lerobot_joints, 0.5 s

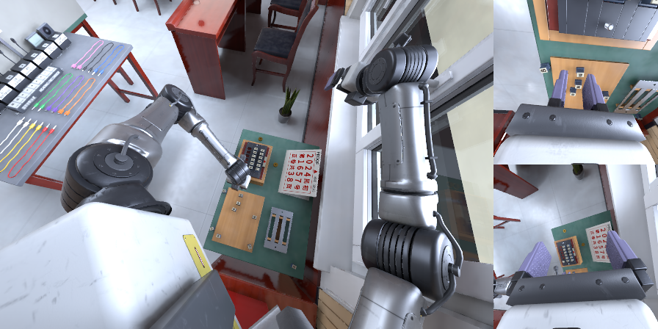R joints 79 -12 -59 57 56 -77 28, 633 205 517, 35 45 -82, 57 -80 -19, 94. L joints 41 55 -97 120 39 -68 -66, 274 242 108, 0 0 -100, 59 -80 0, 28. Torso joints 512. Base. Head 57 68. Camera 191 48 876, 20 31 -93, 84 -54 0
{"right_j1.pos": 79.2, "right_j2.pos": -12.3, "right_j3.pos": -58.6, "right_j4.pos": 56.8, "right_j5.pos": 56.3, "right_j6.pos": -76.6, "right_j7.pos": 27.8, "right_grip.pos": 100, "left_j1.pos": 40.9, "left_j2.pos": 55.2, "left_j3.pos": -96.7, "left_j4.pos": 120.5, "left_j5.pos": 38.8, "left_j6.pos": -67.8, "left_j7.pos": -65.8, "left_grip.pos": 30, "t1.pos": 511.7, "forward.pos": 0.0, "left.pos": 0.0, "turn_left.pos": 0.0, "pan.pos": 57.2, "tilt.pos": 68.1}

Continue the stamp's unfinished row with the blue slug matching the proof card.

{"right_j1.pos": 79.2, "right_j2.pos": -12.4, "right_j3.pos": -58.6, "right_j4.pos": 56.6, "right_j5.pos": 56.3, "right_j6.pos": -76.4, "right_j7.pos": 27.7, "right_grip.pos": 100, "left_j1.pos": 30.8, "left_j2.pos": 44.0, "left_j3.pos": -100.8, "left_j4.pos": 120.0, "left_j5.pos": 23.7, "left_j6.pos": -73.3, "left_j7.pos": -55.3, "left_grip.pos": 30, "t1.pos": 511.8, "forward.pos": 0.0, "left.pos": -0.1, "turn_left.pos": 0.0, "pan.pos": 57.2, "tilt.pos": 68.1}
